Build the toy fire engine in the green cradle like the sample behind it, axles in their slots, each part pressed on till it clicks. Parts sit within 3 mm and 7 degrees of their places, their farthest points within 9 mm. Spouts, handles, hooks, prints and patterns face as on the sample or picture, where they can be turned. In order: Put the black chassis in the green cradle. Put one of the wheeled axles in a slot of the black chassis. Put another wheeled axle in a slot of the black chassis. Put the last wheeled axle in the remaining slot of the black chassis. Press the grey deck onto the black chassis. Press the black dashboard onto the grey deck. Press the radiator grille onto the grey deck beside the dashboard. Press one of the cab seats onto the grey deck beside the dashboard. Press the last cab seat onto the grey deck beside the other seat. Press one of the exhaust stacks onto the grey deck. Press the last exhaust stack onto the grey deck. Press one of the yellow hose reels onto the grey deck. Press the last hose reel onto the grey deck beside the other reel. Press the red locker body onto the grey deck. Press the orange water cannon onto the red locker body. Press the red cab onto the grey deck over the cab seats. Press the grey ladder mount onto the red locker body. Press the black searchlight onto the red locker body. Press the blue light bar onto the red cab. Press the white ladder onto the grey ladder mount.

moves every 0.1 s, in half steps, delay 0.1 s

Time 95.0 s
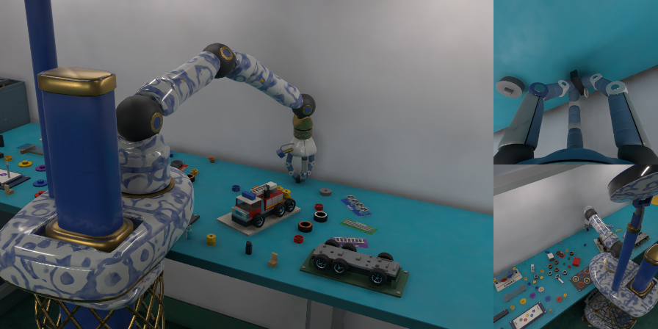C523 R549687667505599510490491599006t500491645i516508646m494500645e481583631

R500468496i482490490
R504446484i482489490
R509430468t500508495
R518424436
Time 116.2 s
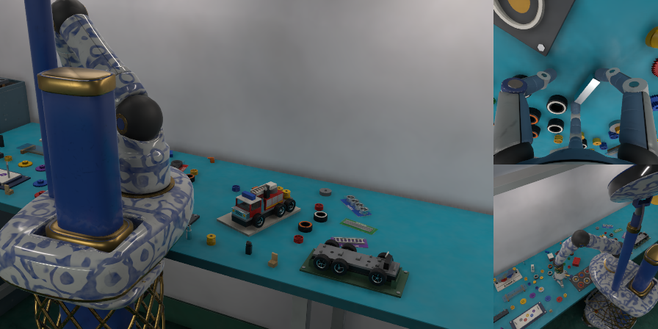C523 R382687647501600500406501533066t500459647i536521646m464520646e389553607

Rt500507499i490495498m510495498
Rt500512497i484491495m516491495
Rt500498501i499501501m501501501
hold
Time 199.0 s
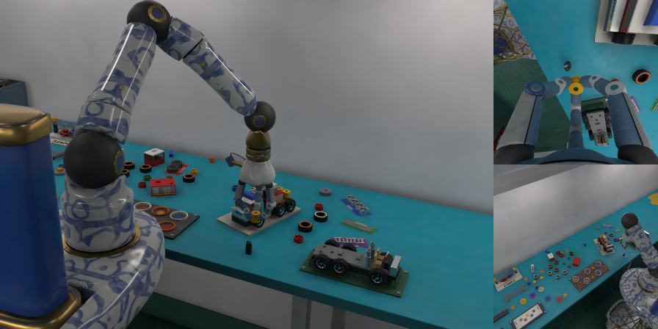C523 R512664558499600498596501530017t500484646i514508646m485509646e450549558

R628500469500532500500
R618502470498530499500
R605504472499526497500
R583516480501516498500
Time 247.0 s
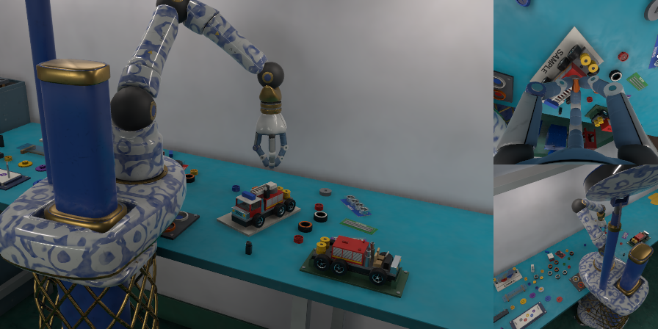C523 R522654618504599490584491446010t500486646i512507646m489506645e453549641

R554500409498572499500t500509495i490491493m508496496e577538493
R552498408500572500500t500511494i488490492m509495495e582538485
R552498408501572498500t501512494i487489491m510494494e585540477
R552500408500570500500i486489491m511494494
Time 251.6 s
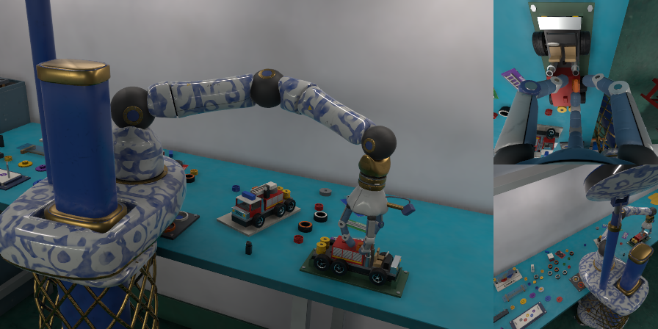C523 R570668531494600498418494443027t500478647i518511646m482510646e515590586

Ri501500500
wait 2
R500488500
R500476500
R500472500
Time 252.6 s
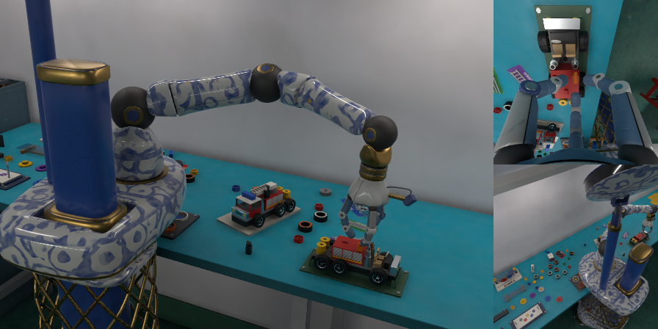C523 R570662531494600498418494443026t500479647i518511647m481511647e515586586

R501500498500500496500t500505500i495498500m504498500
R500498500501500494500t500505500i495498500m504498500
Rt500505500i495497500m505497500
R502500501500500496500t500505500i495497500m505497500
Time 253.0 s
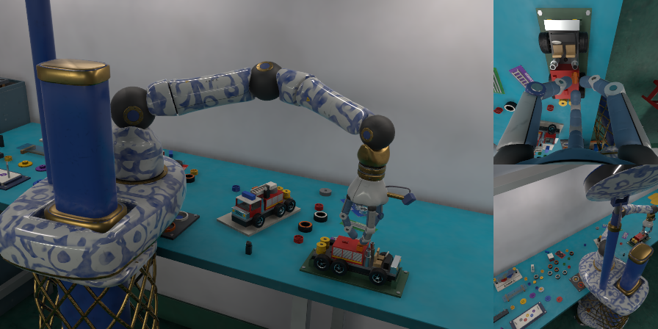C523 R570662531497600498418497443015t500485647i513508647m486508647e514585587

R501502498m505497500
R501508498t500503499i496498498m504498498
R500516500t500507497i491495495m509495495e503514502
R500522500t500501500i500499500m501500500e503518502
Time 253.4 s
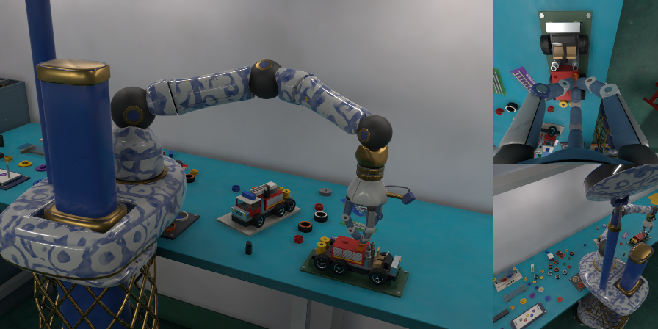C523 R571662531499600499418499443004t500490647i508505647m491505647e514585588

R500524500i501501501
R500530500t500498501i502501501
R503536499t500499500m497502503
R504534500m496502505
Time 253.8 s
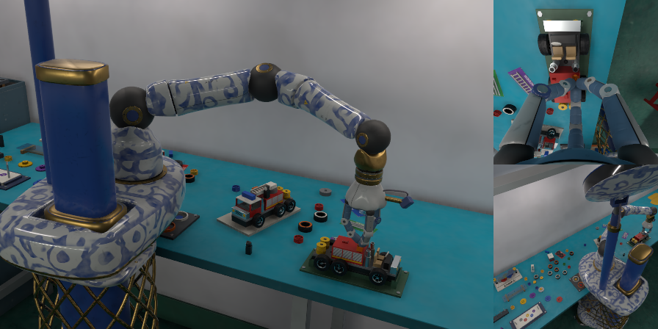C523 R570665531500600498418499443001t500491647i508505647m495503643e515587588

R505532498i499500500m495503507
Rt500504498i494497497m496502504
Rt500507497i492496496m499500502
Rt500505498i494497497
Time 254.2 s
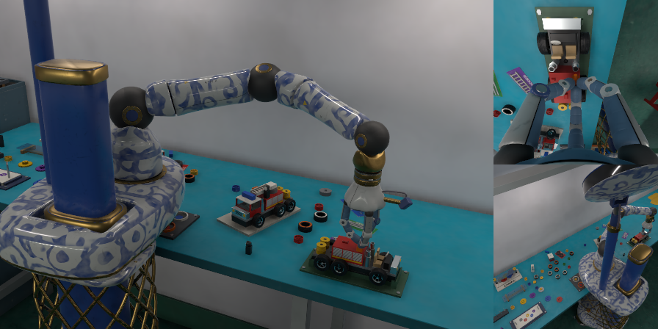C523 R570666531500600498418499443001t500490646i509505647m496503641e515587588

R506520497t500501500i499499500m500500502
R505510498t500498501i502500501m501499502
R505496498t500497500i503501500m500500501
R504484498t500496500i503501500m499500501
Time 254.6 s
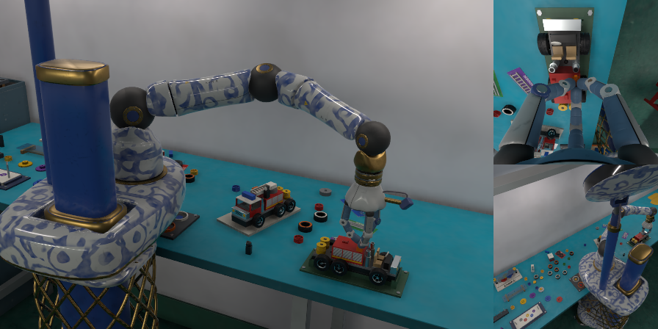C523 R570665531499600499418499443002t500490647i509506647m495504641e515587588

R502478497
R500480500t500498500i502501500m497501502
R500490500m496502503
R500496500m496502504
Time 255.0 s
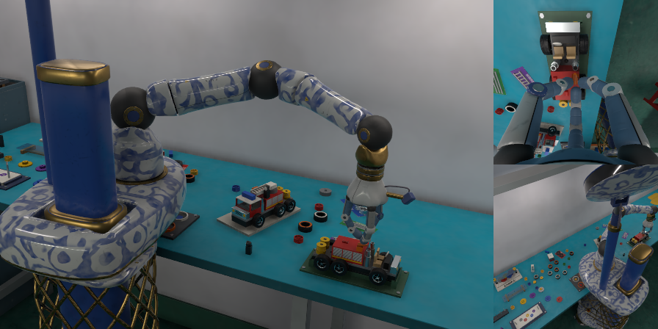C523 R571662531499600499418499443007t500487646i511507647m493504643e514585588

Rm496502503
hold
Rt500499500m498501501
Rt500490504i508505504m490505504
Rt500468507i528516506m472516507
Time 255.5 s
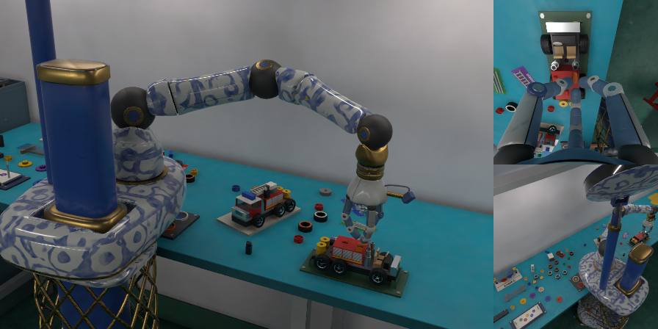C523 R571662531499600498418499443011t500486646i512507647m489506646e514585588

Rt500450504i547527503m453527503
Rt500443497i550529497m449529497
Rt500459493i537521493m463522493
Ri520511494m480512494
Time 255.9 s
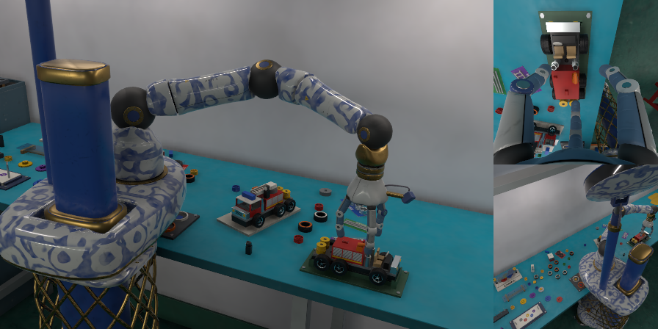C523 R571662531499600498418499443103t500439652i551530653m449529652e514585588

Ri508504497
hold
hold
R500498500t500501500
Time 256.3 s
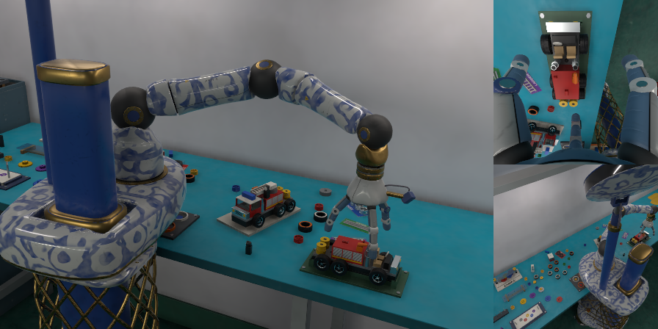C523 R571662531499600498418499443142t500418646i571541647m429541647e514585588

R499488502t500512500i494497500m505497500
R499478506t500513500i490494500m510494500
R493468521t500512500i490494500m510494500
R485466542t500507500i491495500m509495500e489478544
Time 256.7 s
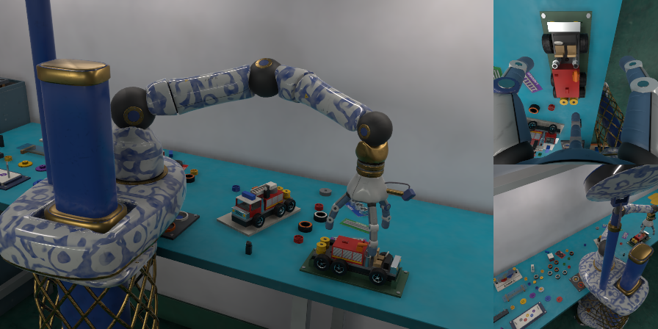C523 R570659531499600498418499443134t500427647i566538647m434538647e514583588

R475476569500498500500t500506500i491495500m509495500e480476572
R468492590502496501500t500505500i491495500m509494500e471476587
R459500601502490501500t500505500i491495500m509495500e463474594
R454500605501486503500t500506500i491495500m509495500
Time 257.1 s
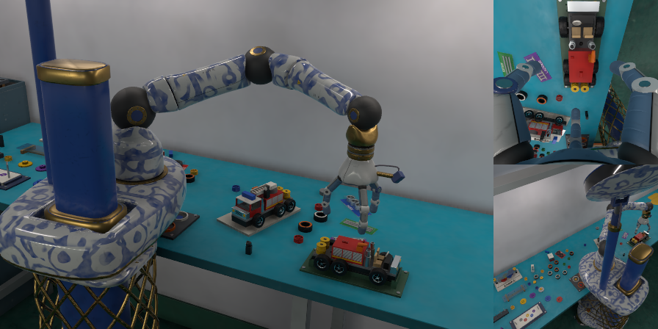C523 R566654544500600499419499442111t500436647i555531647m446531647e510578602

R452500606499480502500t500507500i491495500m510495500
R451502608499474502500t500508500i491495500m510494500
R447502606502470501500t500508500i490494499m510494498e436476581
R445500605502468501500t500508500i490494495m510494494
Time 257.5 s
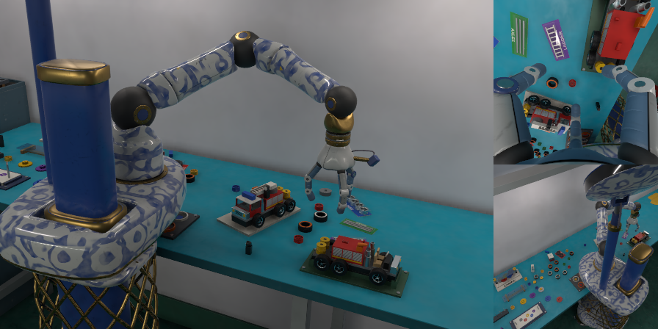C523 R556655566500600498428499431089t500443647i544526647m456525647e499572621

R443500601501468503500t500508500i490494491m510494490
R440500602501466503500t500508499i489494487m511494488
R439500599501466503500t500511494i490494490m510494491e422478557
R439502596499468502500t500512490i491495494m509495495
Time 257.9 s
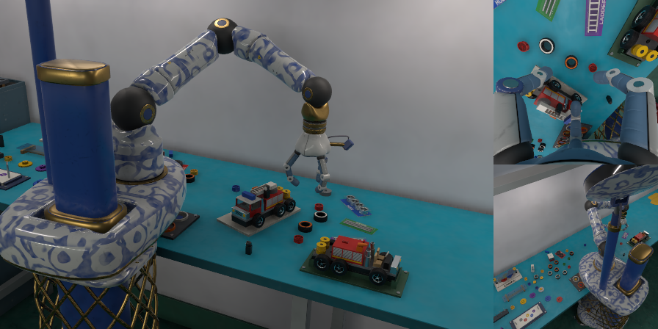C523 R544654588501600499446499416062t500453647i531518639m470518638e483566636

R437502595500468500500t500512487i491495498m508495498
R433500593502468501500t500511491i490494499m505497499
R431498594501466503500t500508495i495497499m505497499e409482531
R430500591499466502500t500506499i496497500m504498500e409488527
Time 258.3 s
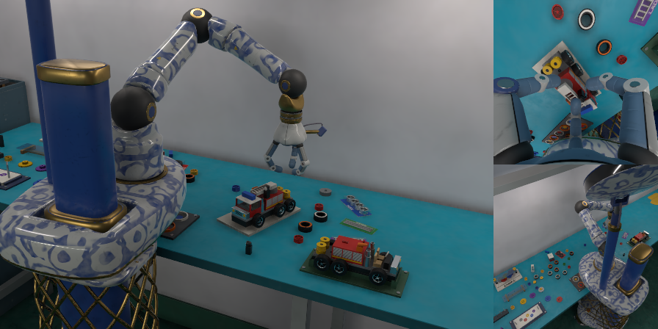C523 R531655608501600499467499405037t500468634i520512633m479512633e465561646

R428500590501468503500t500505500i498499500m504498500e409486519
R426500587502468501500t500505500e410486513
R426500587502468501500t500505500
R423500587501468503500t500502500
